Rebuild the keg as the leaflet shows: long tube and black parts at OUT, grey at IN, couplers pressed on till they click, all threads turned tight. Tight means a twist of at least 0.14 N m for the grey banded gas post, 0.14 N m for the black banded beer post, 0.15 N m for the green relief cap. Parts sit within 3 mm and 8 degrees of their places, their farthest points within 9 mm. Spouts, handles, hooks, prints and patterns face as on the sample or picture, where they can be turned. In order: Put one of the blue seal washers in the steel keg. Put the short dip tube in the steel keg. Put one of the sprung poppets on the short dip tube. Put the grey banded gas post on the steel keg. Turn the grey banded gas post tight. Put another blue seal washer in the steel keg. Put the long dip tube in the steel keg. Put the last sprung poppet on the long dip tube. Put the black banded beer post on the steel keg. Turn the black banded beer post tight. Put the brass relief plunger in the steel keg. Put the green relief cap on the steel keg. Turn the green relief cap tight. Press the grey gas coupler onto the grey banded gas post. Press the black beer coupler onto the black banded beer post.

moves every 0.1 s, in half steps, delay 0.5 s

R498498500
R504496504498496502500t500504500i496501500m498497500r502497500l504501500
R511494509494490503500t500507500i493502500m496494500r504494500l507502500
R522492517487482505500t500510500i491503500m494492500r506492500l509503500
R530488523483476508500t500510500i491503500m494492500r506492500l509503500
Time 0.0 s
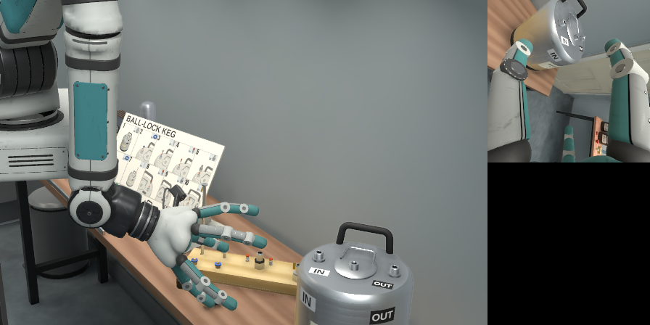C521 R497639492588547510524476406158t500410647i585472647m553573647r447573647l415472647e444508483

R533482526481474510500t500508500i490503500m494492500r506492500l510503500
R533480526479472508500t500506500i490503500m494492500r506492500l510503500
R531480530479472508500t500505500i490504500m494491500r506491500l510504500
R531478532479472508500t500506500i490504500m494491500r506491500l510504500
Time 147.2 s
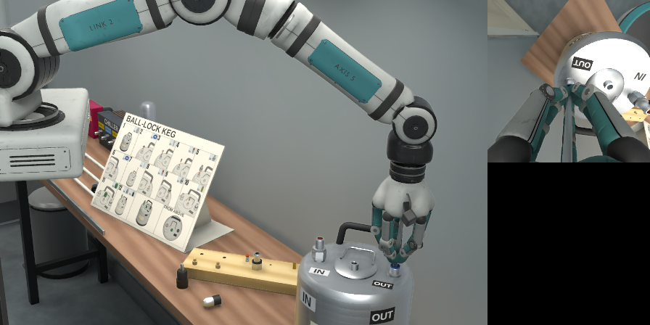C521 R571648513500600500454500589003t500491646i510497648m506508646r495508648l492498649e483534524

R498496498500498500500t500502499i498501499m498498499r501498499l503501499
Rt500499500i501500500m500501500r499500500l499500499
R498496500
Rt500499499m500500499r500500499l499499498
Ri501500499m501501499r500501499
Rt500497499i503499499m502503499r498503499l497499499
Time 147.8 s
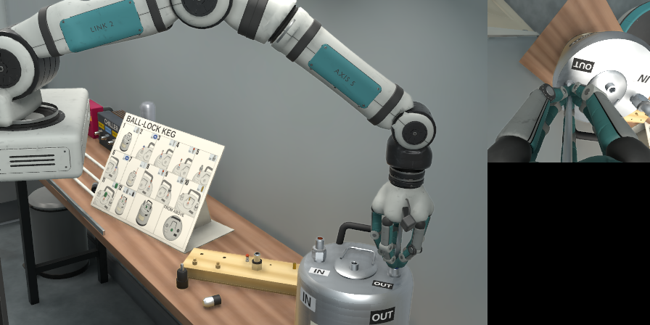C521 R571649513500600500454500589004t500491647i510497648m506509647r495508648l492499649e483535524

Rt500494500i506498499m504506500r495507499l493497499
Rt500491501i507497500m505507501r494507499l491496500
Rt500494501i505498500m504504501l493497500
Rm501501500r498502500l496498500
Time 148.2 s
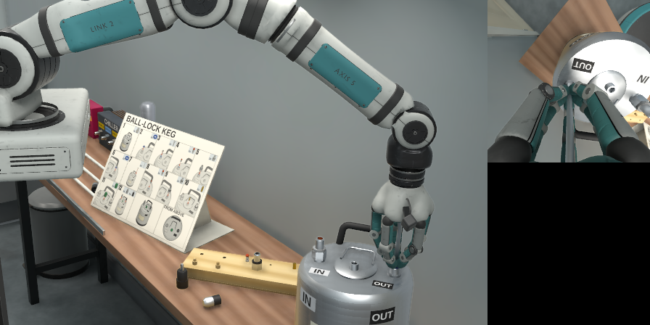C521 R571649513500600500453500588007t500489646i512496648m507510647r494509649l490498648e483535524

Rt500499500r499500500
hold
hold
R498478500
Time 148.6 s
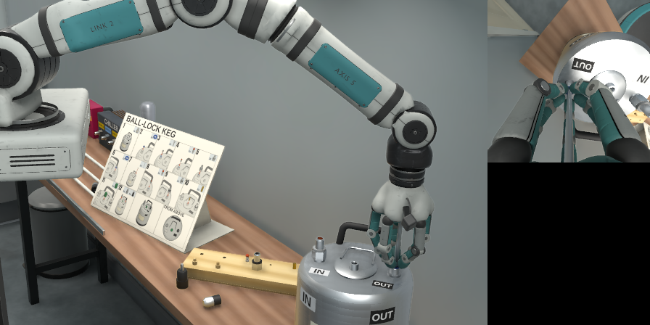C521 R571648513500600500453500588021t500482647i517494647m511516647r490515647l483495647e483535524

R498454500
R496430500
R496416500
R498410500
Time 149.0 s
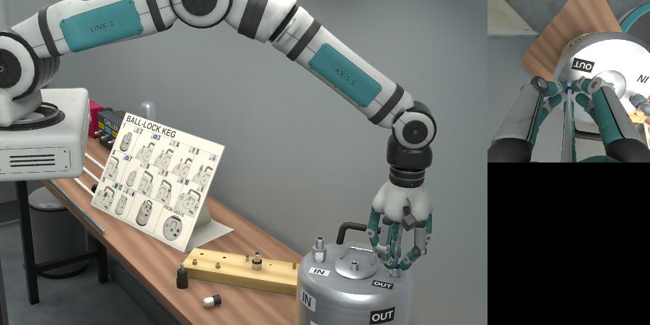C521 R571648513500600500453500588024t500480647i519494647m512516647r488516647l481494647e483535524

R498414502
R493434509
R486460519
R486488521
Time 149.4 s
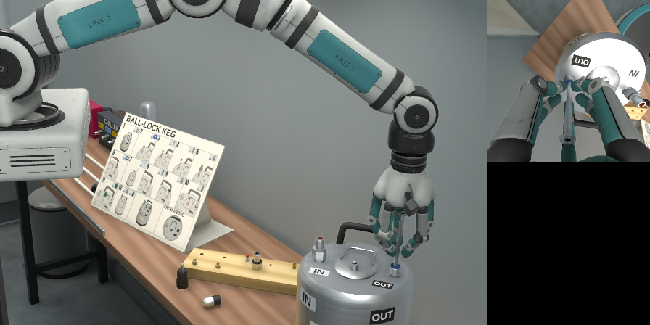C521 R571637513500600500453500588024t500480647i519494647m512516647r488516647l481494647e480527524

R490508517
R493522509
R496530502
R496540498
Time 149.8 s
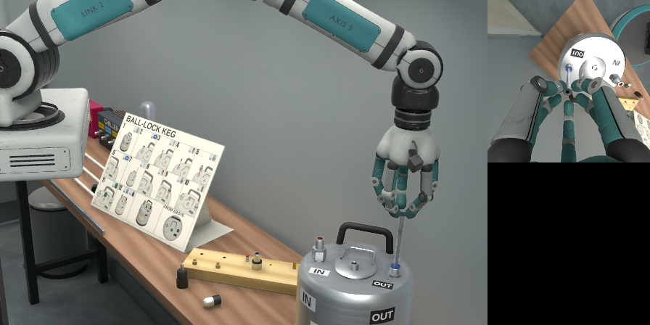C521 R570621514500600500453500588024t500480647i519494647m512516647r488516647l481494647e476519526

R498548498
R498550500
R498550500
R496550500t500498501
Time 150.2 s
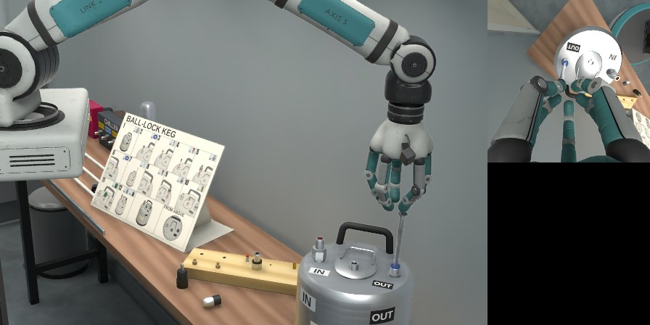C521 R569624518500600500453500588024t500481646i519494647m512516647r488516647l481494647e476520527

R496550500
R498544500
R498538500
R498530500
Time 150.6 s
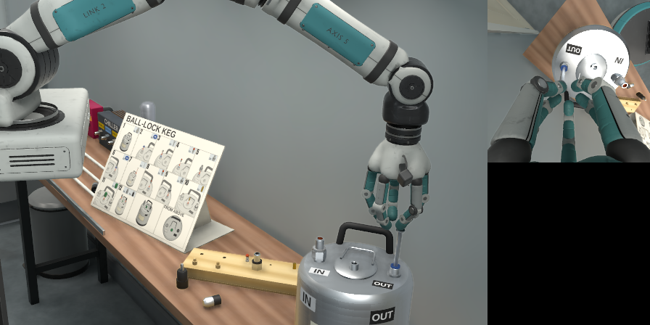C521 R569634518500600500453500588023t500481646i519494647m512516647r488516647l481494647e479525526

R496522502t500498501
R498516502
R498514500
R496510500t500499500
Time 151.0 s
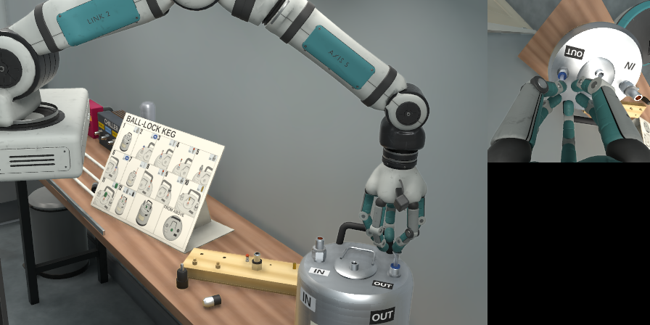C521 R569644518500600500453500588023t500481646i519494647m512516647r488516647l481494647e481530526

hold
Rt500498501
Rt500498502
R496504502
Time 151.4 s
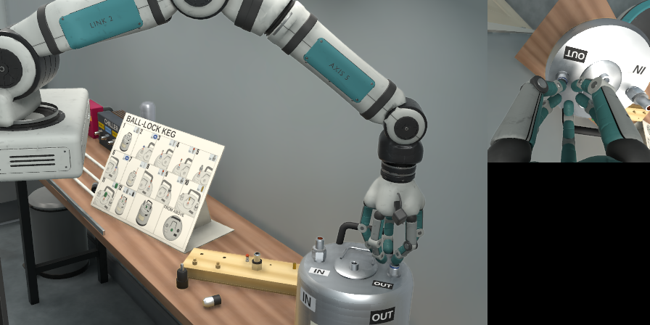C521 R569649518500600500453500588024t500480646i519494647m512516647r488516647l481494647e482532526

R494484501502502502500t500497503
R491462505502504500500t500499502i498501500m499499500r502498500l502501500
R474450519499508488500t500503499i496501499m498497499r503497499l504501499
R454452537498510478500t500503499i498500500m499499500r501499500l502500500
R438466547501510472500l501500500
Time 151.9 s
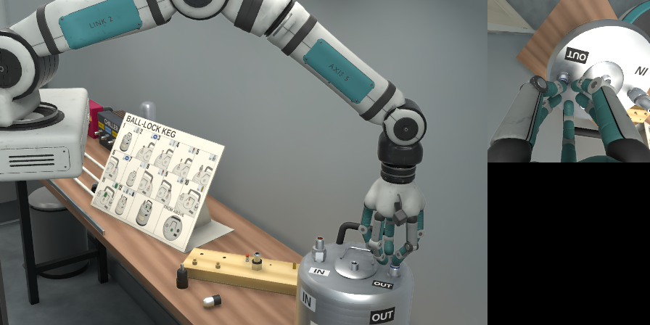C521 R569649518501600500453501588023t500481646i519494647m512516647r488516647l481494647e482532526

R436482551502508468500i501500500
R434492551502508466500
R434496553506508464500
R435500555508508465500
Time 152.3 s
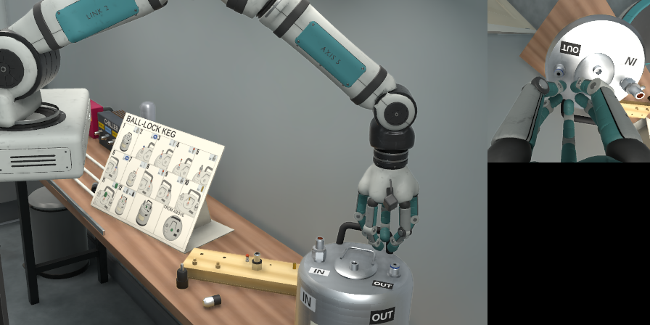C521 R564640522509600499458505591020t500482647i516494647m510514646r490514647l483495647e475518529

R436502553510508465500
R439508558512508465500
R441514564516506468500
R442522572521504472500
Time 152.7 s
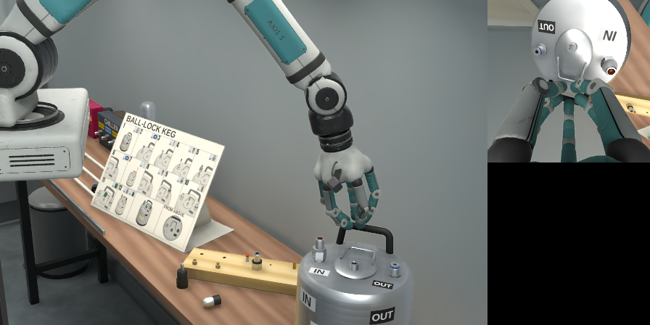C521 R550638534535594500467512593020t500482647i517494647m510515646r489515647l483494647e462502534

R441530578523504476500
R447540581524504487500
R453548581524504499500
R457552580521504510500
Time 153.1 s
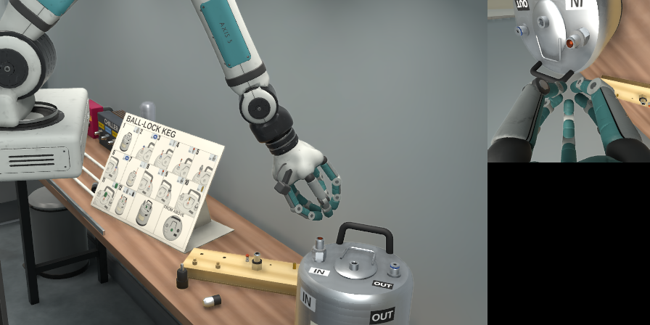C521 R537639547558581505476511596020t500482647i517494647m510515646r489515647l483494647e456497540

R461554578516504520500
R465550575511504529500
R470546569506504535500
R473544563502506536500
